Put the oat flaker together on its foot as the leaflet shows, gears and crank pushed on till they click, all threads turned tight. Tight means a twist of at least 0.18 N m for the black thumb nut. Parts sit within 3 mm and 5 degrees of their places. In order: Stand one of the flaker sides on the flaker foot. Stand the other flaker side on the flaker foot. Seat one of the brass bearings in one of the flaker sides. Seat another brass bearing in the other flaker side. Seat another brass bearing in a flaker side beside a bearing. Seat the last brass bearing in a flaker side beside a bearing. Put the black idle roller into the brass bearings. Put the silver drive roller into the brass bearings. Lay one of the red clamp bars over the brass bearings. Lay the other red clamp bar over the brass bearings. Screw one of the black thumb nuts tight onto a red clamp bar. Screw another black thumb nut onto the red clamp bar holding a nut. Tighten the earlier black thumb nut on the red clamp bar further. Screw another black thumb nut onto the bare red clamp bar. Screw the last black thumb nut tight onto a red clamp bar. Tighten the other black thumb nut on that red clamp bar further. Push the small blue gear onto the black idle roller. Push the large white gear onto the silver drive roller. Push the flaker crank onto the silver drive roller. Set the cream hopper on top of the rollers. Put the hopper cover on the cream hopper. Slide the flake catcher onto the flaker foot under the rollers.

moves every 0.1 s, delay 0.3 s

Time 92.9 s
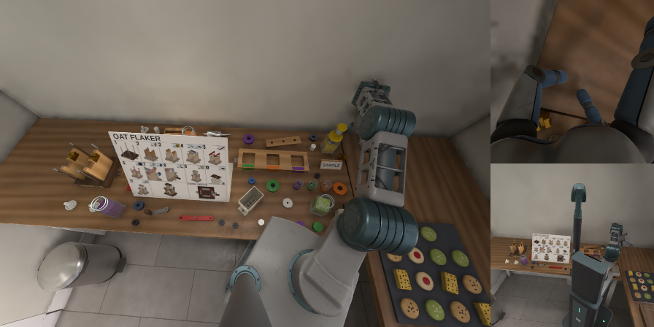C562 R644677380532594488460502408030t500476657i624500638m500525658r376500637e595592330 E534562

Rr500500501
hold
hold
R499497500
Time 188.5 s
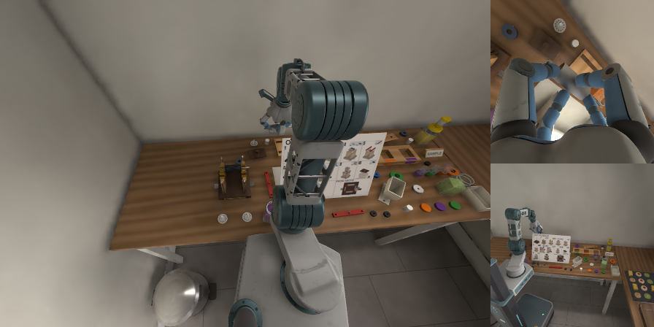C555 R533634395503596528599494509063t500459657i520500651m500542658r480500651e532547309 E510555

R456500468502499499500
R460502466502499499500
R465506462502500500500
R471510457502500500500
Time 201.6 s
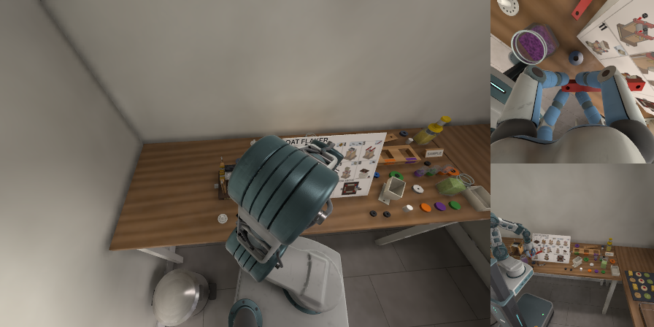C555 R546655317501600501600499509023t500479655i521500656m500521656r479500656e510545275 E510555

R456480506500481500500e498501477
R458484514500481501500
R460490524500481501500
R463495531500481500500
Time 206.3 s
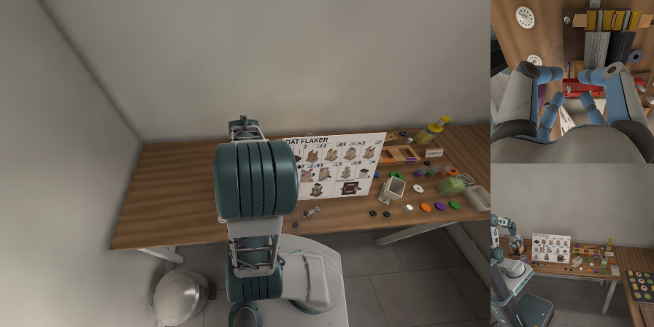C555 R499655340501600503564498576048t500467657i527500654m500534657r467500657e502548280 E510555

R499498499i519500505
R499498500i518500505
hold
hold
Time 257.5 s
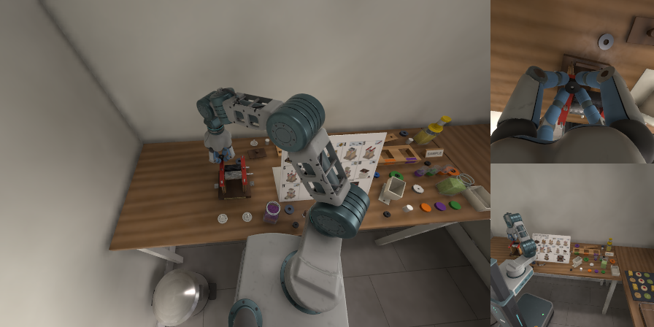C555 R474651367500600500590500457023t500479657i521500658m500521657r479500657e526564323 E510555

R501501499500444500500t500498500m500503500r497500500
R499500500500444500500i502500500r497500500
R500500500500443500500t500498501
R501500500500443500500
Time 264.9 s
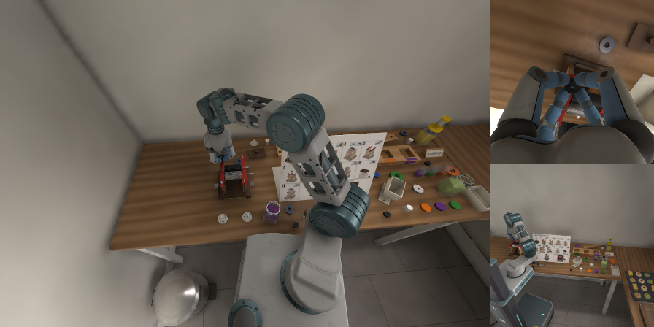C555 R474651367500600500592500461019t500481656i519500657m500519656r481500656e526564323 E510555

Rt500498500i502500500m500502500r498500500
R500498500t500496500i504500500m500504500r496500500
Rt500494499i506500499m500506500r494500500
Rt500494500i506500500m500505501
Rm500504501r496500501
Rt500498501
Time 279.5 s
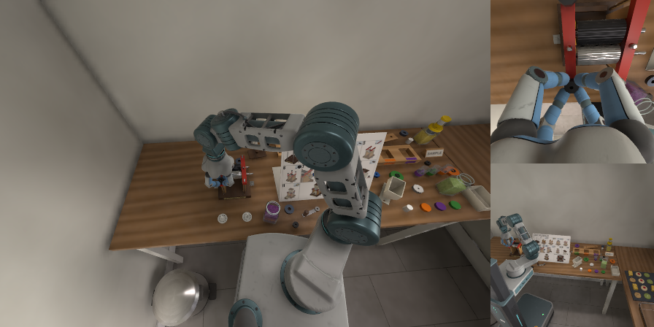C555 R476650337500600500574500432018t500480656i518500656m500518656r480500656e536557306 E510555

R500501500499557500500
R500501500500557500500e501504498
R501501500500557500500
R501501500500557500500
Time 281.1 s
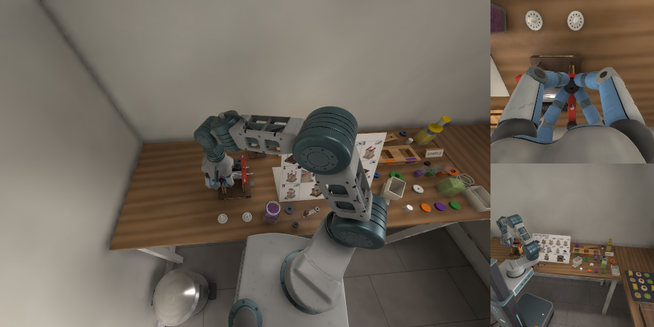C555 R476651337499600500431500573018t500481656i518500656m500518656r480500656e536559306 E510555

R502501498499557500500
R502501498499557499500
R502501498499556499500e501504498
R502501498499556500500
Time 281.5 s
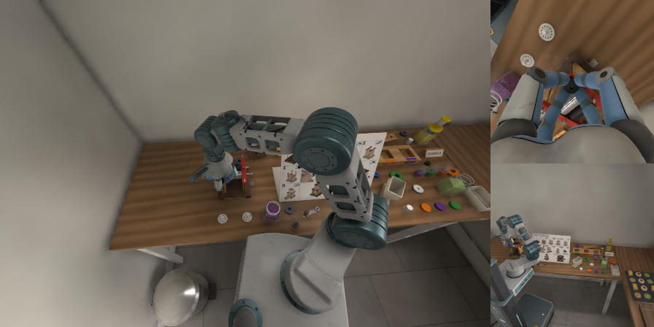C555 R476650337499600500507500600018t500481656i518500656m500518656r481500656e536560306 E510555

R502501498500556500500
R501501498499556500500
R501501498499556500500
R501501498500553500500
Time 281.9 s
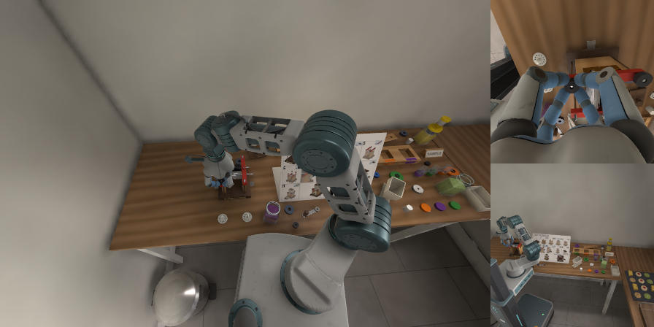C555 R476651337499600500578501562018t500480656i518500656m500518656r481500656e536561305 E510555

R501501498500534499500
hold
hold
hold
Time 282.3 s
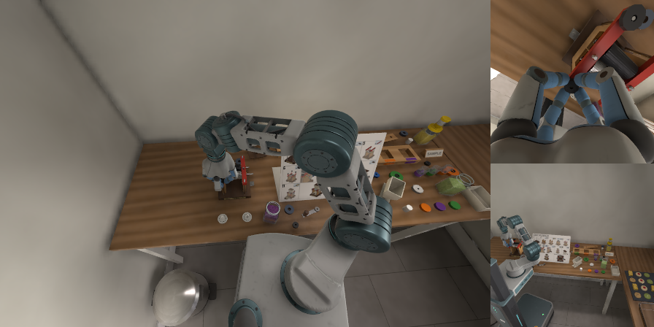C555 R476651337499600500599501486018t500480656i518500656m500518656r481500656e537561305 E510555

R499501499500496500500t500505498i490500495m500489495r509500496
R498501499500490499500t500501500i499500500m500501500r499500500
R498501499500472499500t500498500i502500500m500502500r498500500e499503499
R499502499500454500500t500496500i504500500m500504500r496500500
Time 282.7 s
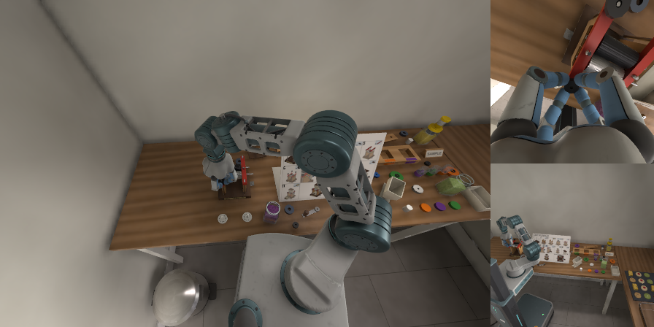C555 R476651337500600500597500475018t500480656i518500656m500518656r481500656e537561305 E510555

R499501499500444500500t500495500i504500500r496500500
R499500500500443500500r497500500
R499500500500443500500t500499500m500501500
R500500500500443500500
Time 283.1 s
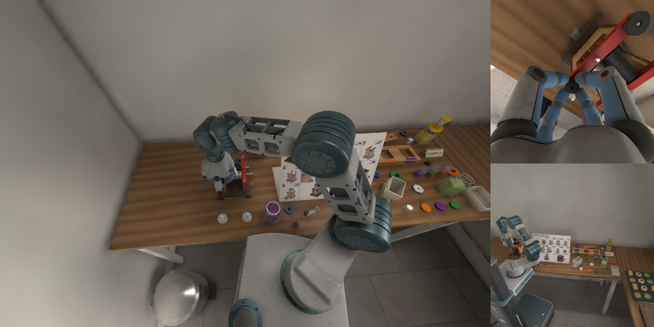C555 R476651337500600500599500512024t500478657i521500657m500521657r478500657e536561305 E510555

R500500500500444500500i501500500m500502500
R500500500500444500500e500501500
R500500500500443500500i501500500
R501500500500443500500t500499500i502500500m500502500r499500500
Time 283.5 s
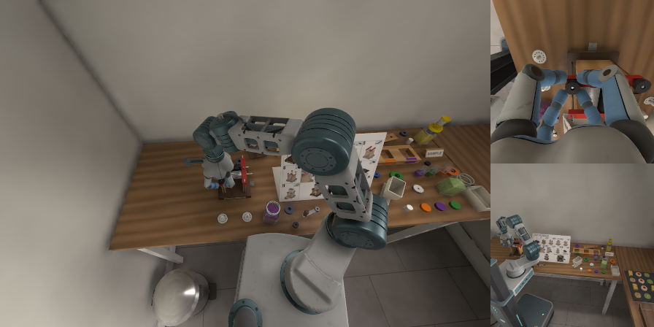C555 R476651337500600500557500582029t500475657i523500657m500523657r475500657e535560306 E510555

R500500500500444499500r498500500
R500500500500444499500t500498501i502500501r498500501
R500500500500444500500m500501501
R500500500500444500500e501501499
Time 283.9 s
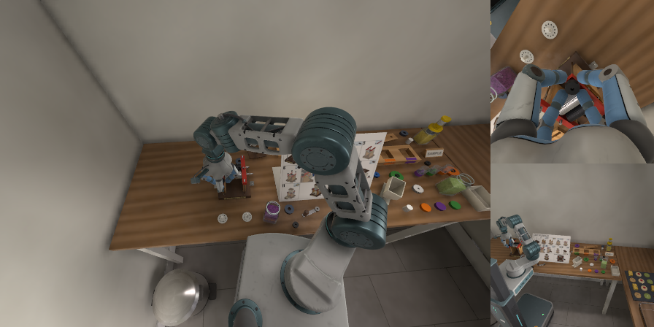C555 R476651337500600500477500597031t500475657i525500657m500525657r475500657e536559306 E510555

R500500500500444500500m500501500
R500500500500443500500
R500500500500443500500
R500500500501444499500
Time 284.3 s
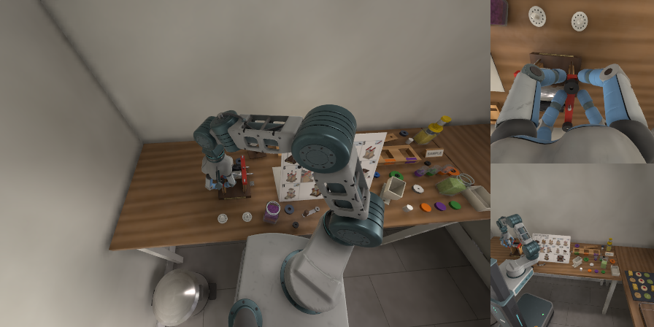C555 R476651337500600500413500549034t500473658i527500658m500526658r473500657e536559306 E510555

R500499500501444499500
R500499500500444500500
R500500500500443500500e501501499
R501500500500443500500
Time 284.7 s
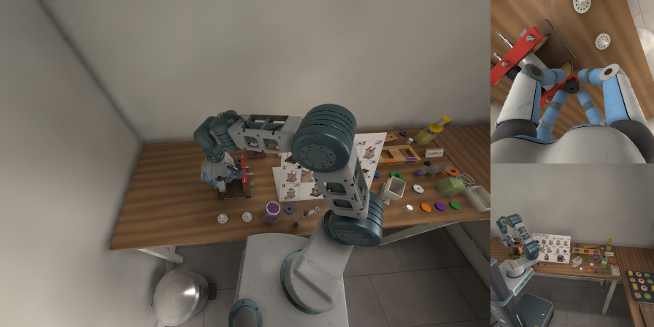C555 R476651337500600500405500468035t500473658i527500658m500527657r473500658e535558306 E510555

R500500500500444500500
R500500500500444500500
R500500500501444500500
R500500500501444500500
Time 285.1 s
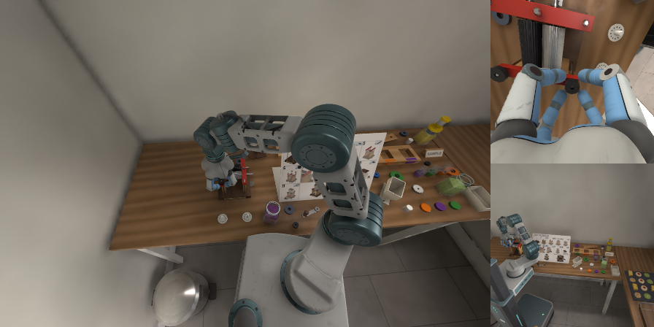C555 R476651337500600500460500408035t500473658i527500658m500527657r473500658e535558306 E510555

R500500500500443499500
R500500500500447499500e500503499
R501500500500467500500
R501500499500488500500
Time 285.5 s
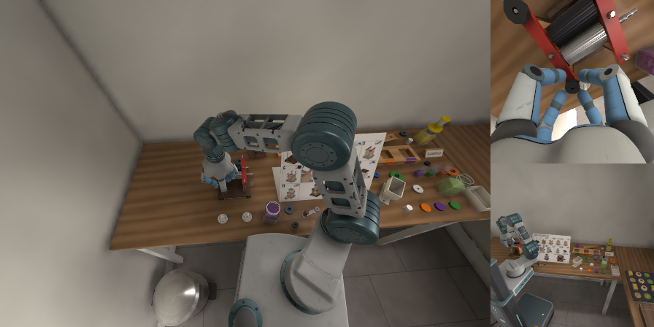C555 R476651337500600500540501408035t500473658i527500658m500527657r473500658e535557307 E510555

R499500500500498500500
hold
Rt500505500i494500500m500496501r505500500
R501500500
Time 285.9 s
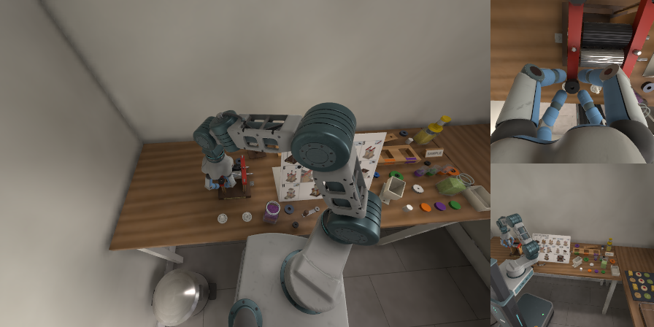C555 R476651337500600500580500440035t500473658i527500658m500527657r473500658e535558306 E510555

Rt500506500i494500500m500495500r505500500
R501500499500503500500t500505500i496500500m500494500r505500500
R500500499500509500500t500503499i495500498m500495498r504500498
R500500499500526500500t500505497i490500495m500492496r508500496
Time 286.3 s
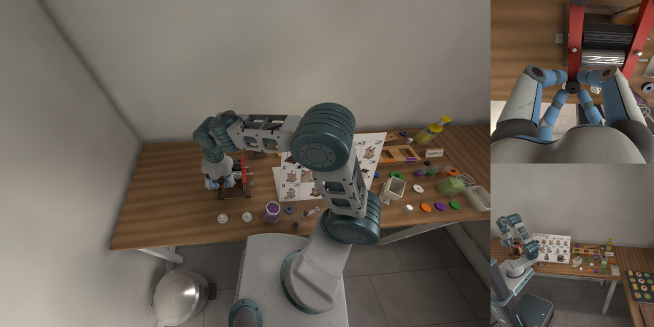C555 R476651337500600500580500440029t500477658i523500658m500524658r476500658e535558306 E510555

R500500500500543500500
R500500500500551501500t500505497i489500495m500492496r507500497
R500500499500553501500t500506497i488500494m500491495r508500496
R500499499500553500500t500507497i487500493m500490495r510500495
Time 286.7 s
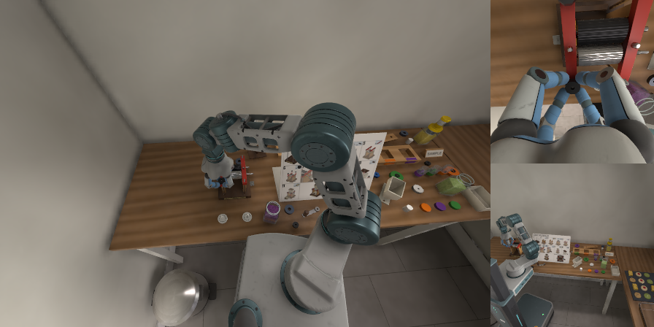C555 R476651337500600500568500426021t500480657i521500658m500520657r480500657e535558306 E510555

R500499499500553500500t500508496i485500492m500489494r511500494
R500499499500553500500
R500499499500553500500i486500493e501505498
R500499499499553500500
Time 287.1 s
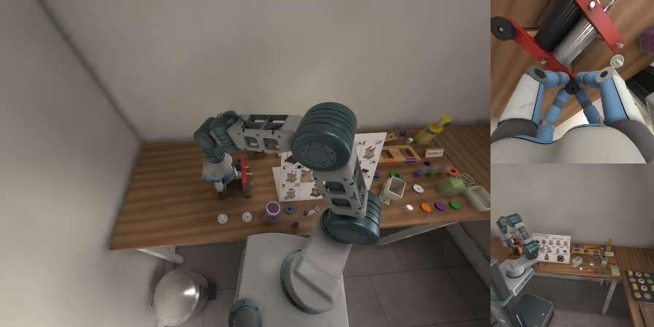C555 R476651337500600500498500400020t500480657i520500657m500519656r481500656e535558306 E510555

R500499499500554501500
R500499499500554500500
R500499499500553500500
R500499499500553501500
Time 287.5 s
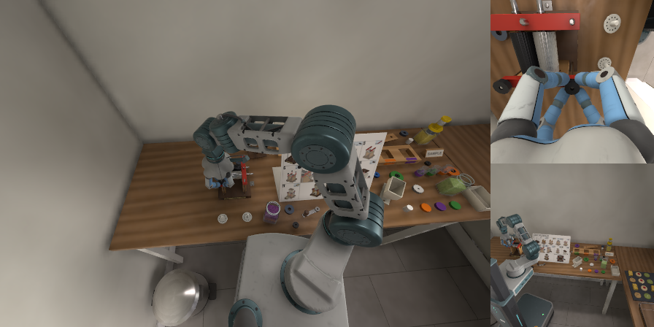C555 R476651337500600500428500431019t500481656i519500657m500519656r481500656e535559306 E510555

R500499499500553501500
R500499499499553500500
R500499499499553500500
R500499499500553500500e502502498
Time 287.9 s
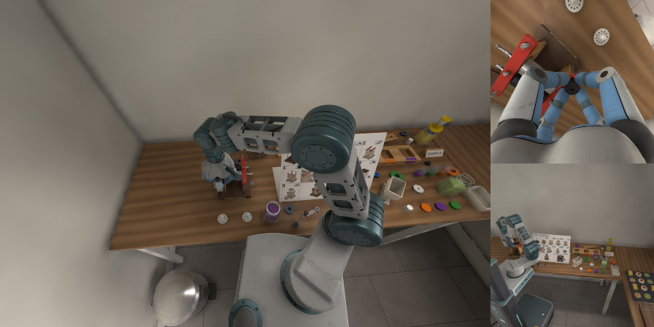C555 R476652337500600501400500503019t500481656i519500657m500519656r481500656e535559306 E510555

R500498499500553501500
R500498499500553501500
R500499499500553500500
R500499499500554500500
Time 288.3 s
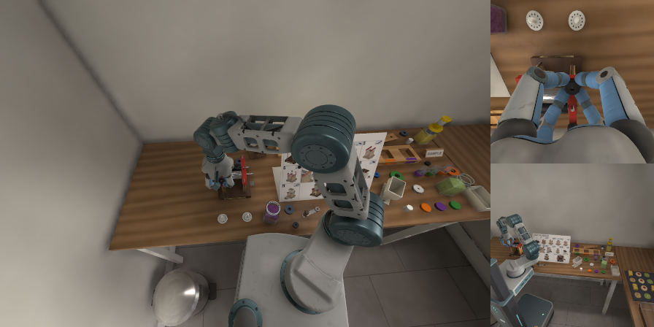C555 R476652336500600500431500572020t500481656i519500657m500520656r481500656e535559306 E510555

R500499499500554500500e500503499
R500498499500553501500
R500498499500553501500
R500499499500553500500
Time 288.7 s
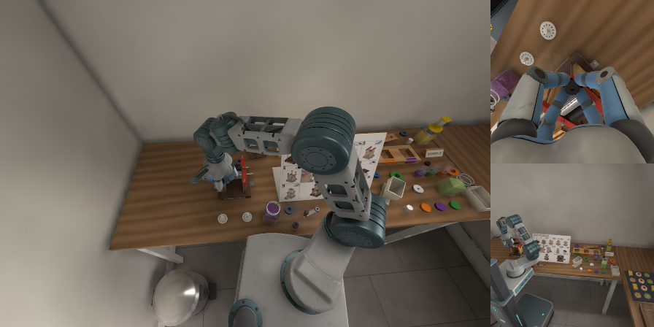C555 R476652337500600501503499600019t500481656i519500657m500519656r481500656e535559306 E510555

R500498499500553500500
R500498500500553501500e501504499
R503499501500555500500t500503499i485500492m500485493
R506500502500556499500t500501500m500481492r511500495
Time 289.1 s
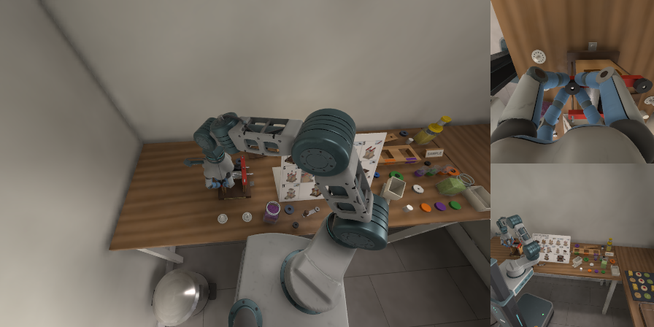C555 R476652336500600501572499569019t500481656i519500657m500520656r481500656e535560305 E510555

R510500503499553499500
R514500502499535498500i485500492m500474490
R510501500500515499500t500501499
R507501499500504498500m500481492
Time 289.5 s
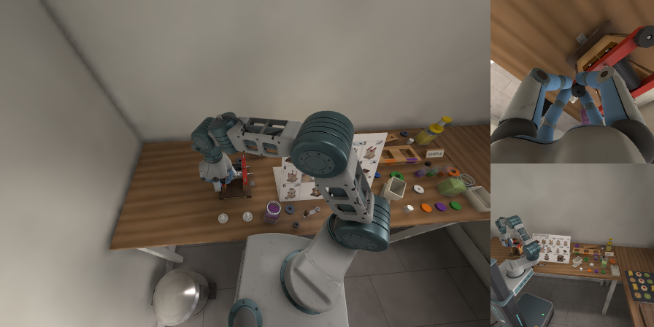C555 R474651336498600501600502501027t500487654i521500658m500533660r487500653e536561305 E510555

Rm500482492
R507501499
Ri489500495m500486494r506500497
R507500499499497499500t500501500i496500498m500495498r502500499
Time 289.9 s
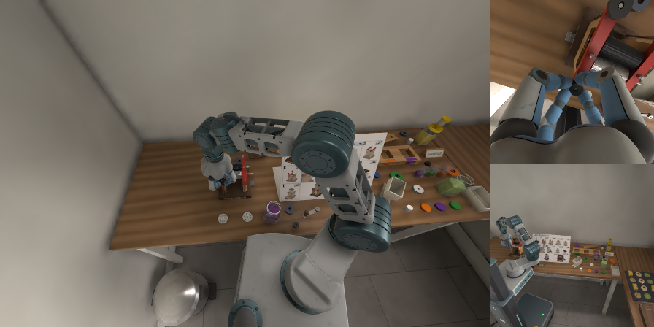C555 R475651337499600501595502470021t500486654i519500657m500526659r484500654e536561305 E510555

R507500499499491499500t500499500i501500500m500501500r499500500
R507500500500474498500t500497500i503500500m500503500r497500500
R506500500500457498500t500496500i504500500m500505500r496500500
R504501500500448499500m500503500e501501499
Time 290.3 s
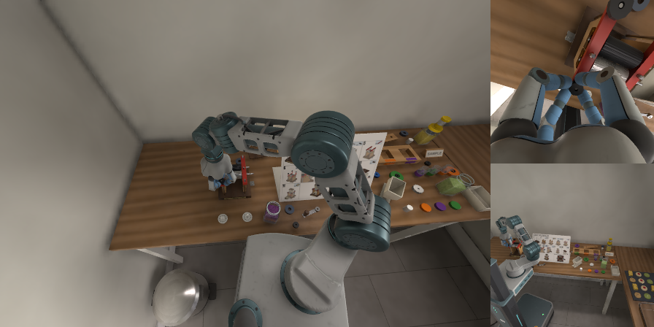C555 R475651337499600500596501471021t500486654i520500657m500526659r484500655e536561305 E510555

R503501500500446500500
R502500500500446500500t500500499
R500500500500447499500t500501499
R500500500500447499500
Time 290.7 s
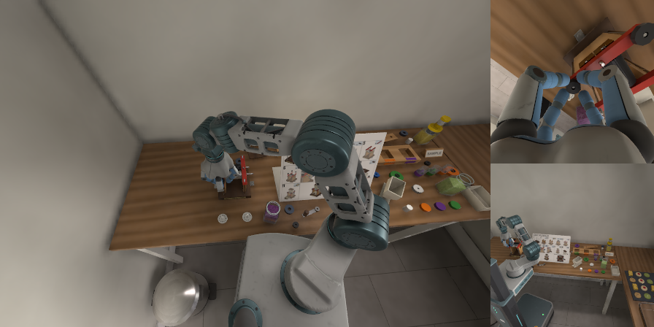C555 R476651336500600500597500524030t500481654i524500657m500530659r479500655e536561305 E510555

R501500501500447500500
R500500501500447500500
R500500500500447500500e500501500
R494500500500445501500t500502499
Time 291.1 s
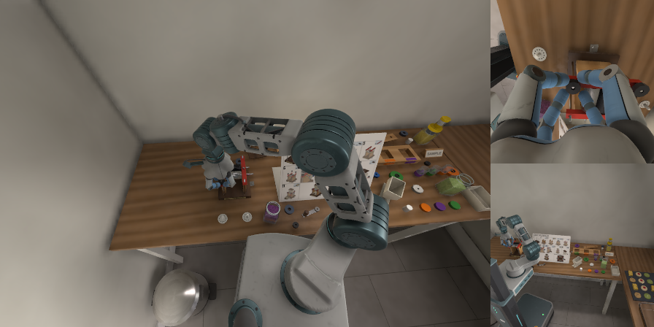C555 R476651336500600500551500586031t500480654i525500657m500530659r479500655e536560305 E510555

R499501501500446500500
R500500501500447500500t500502499
R500500500500447499500
R500500500500447499500
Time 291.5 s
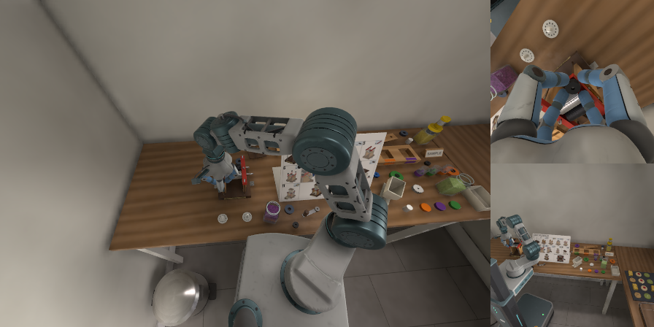C555 R476651336500600500475500597030t500480654i525500657m500530659r478500655e536559306 E510555

R500500501500447500500e500502500
R499500501500447500500t500502500r502500499
R499500500500446500500
R499500500500446500500
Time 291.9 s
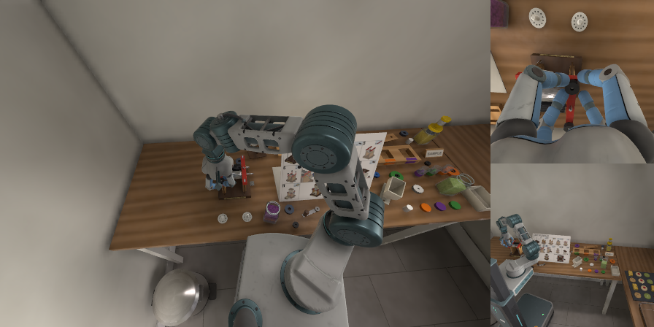C555 R476651336500600500414500551030t500481654i525500657m500530659r478500655e535558306 E510555

R499500500500447500500r502500499
R499500500500447500500
R499500500500446500500r503500499
R499500499501446500500t500502499
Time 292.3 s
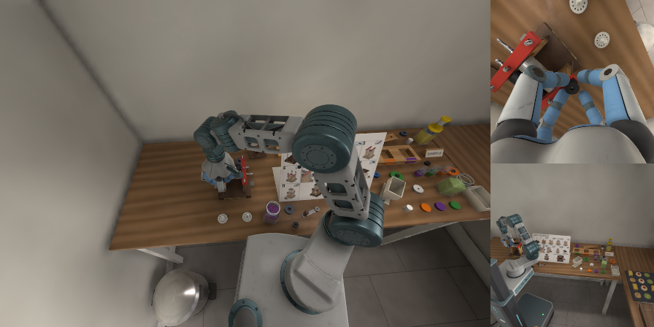C555 R476651337500600500403500475030t500481654i525500657m500530659r478500655e536558306 E510555

R499500499501447500500e500502498
R499500499500447500500
R499500499500446500500
R499500499500446500500
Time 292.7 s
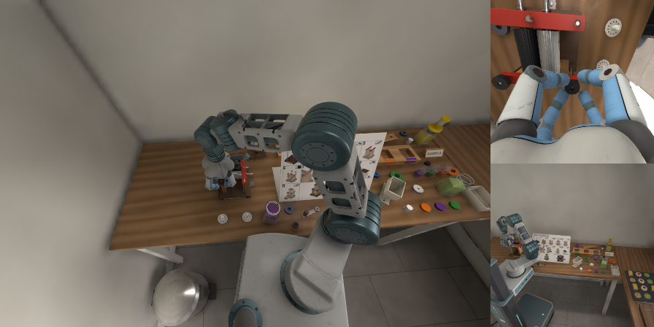C555 R476651337500600500449500414030t500481654i525500657m500530659r479500655e535557306 E510555

R499500498500447499500
R500500498500447499500
R500501498500450500500
R500500499500468500500r502500499
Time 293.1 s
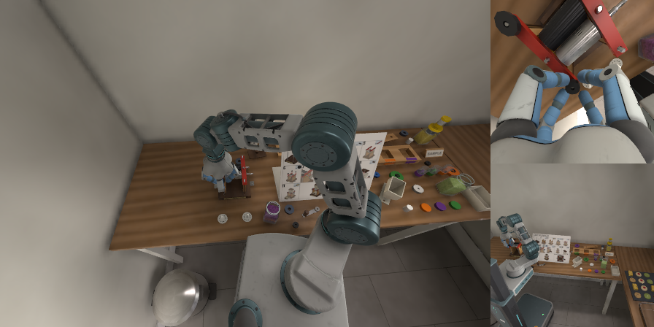C555 R476651337500600500525500403030t500481654i525500657m500530659r479500655e535557306 E510555

R501500499500488500500
hold
Rt500503499
hold
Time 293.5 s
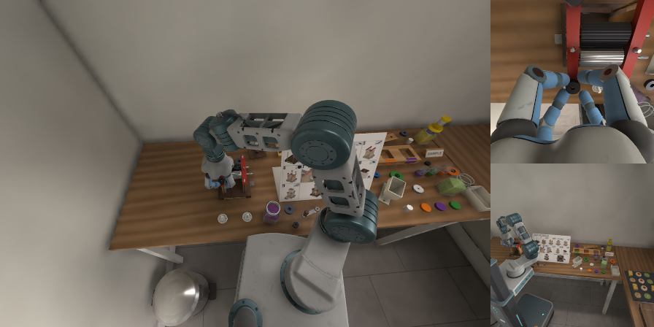C555 R476651337500600500579500438030t500481654i525500657m500530659r480500655e535557307 E510555

Rt500495503i497500500m500493499r496500502
Rt500493503i495500500m500492499r494500503
Rm500492499
Ri495500500m500494499
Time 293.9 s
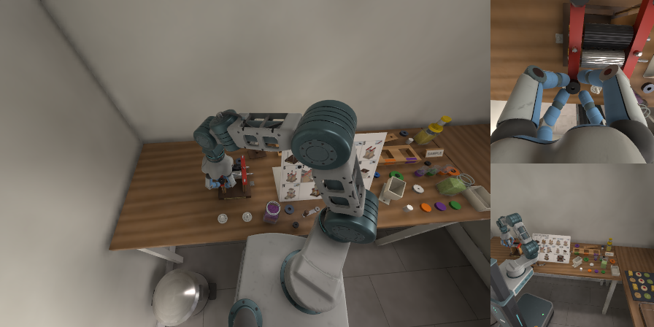C555 R476651337500600500580500440030t500481654i525500657m500530659r480500655e535557307 E510555

Rt500502499i497500498m500496498r504500499
Rt500507498i491500496m500492496r510500496
Rt500510496i486500492m500487493r515500493
Ri487500493
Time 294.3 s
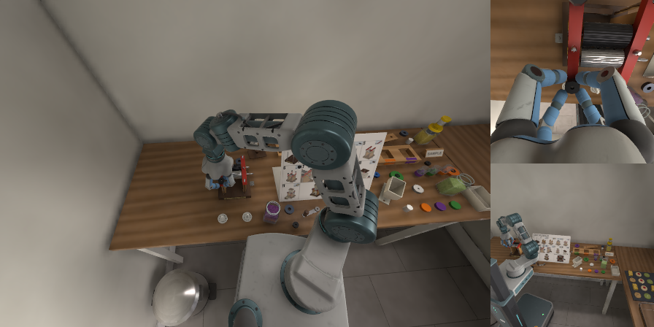C555 R476651337500600500580500440027t500475657i521500658m500521657r474500657e535557307 E510555

Rt500504498i489500494m500490495r508500496
R500499499500502500500t500502499i493500496m500493497r505500498
R500499499500506500500
R500499500500522500500
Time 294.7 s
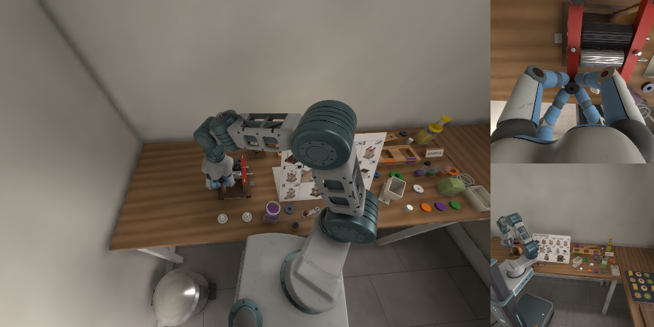C555 R476651337500600500580500440020t500480655i519500656m500519656r480500655e535557307 E510555

R500499500500540500500e501503499
R500499500500551500500t500504499i491500496m500492496r507500497
R500499500500553500500t500505498i489500495m500490495r508500496
R500499500500553500500i488500494m500489494r510500495
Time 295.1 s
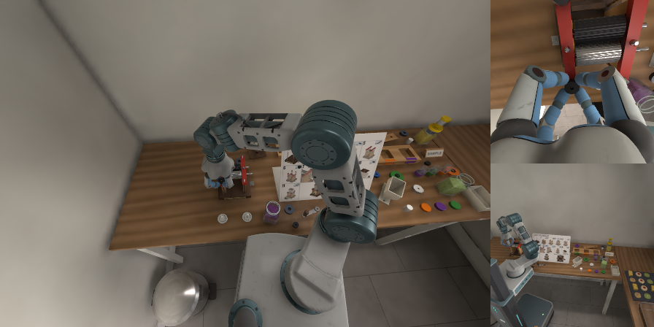C555 R476651337500600500564500423021t500479655i520500656m500519656r480500655e535557307 E510555

R500499500500553500500
R500499500500554500500t500505498
R500499500500554500500e501502499
R500499500500553500500
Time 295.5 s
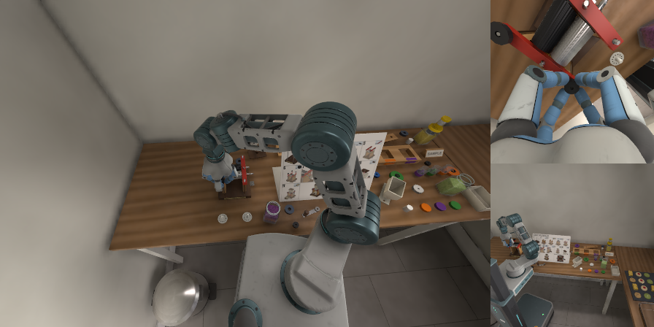C555 R476651336500600500492500400020t500480655i519500656m500518656r480500655e535557306 E510555

R501499500500553500500
R501499500500553500500
R501499500500553500500e501503499
R501499499500553500500
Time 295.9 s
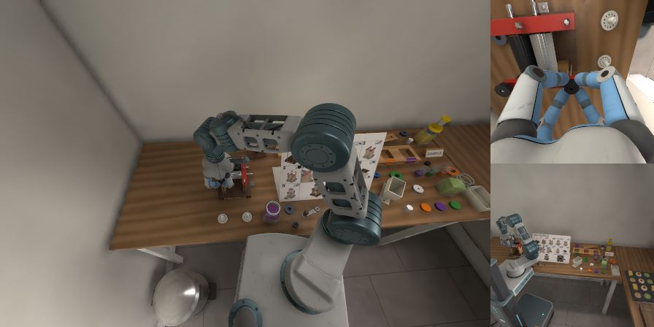C555 R476651337500600500424500435020t500480655i519500656m500518656r480500655e535558306 E510555

R501499499500554501500
R501499499500554501500i489500495
R501499499500553500500
R501499499499553500500
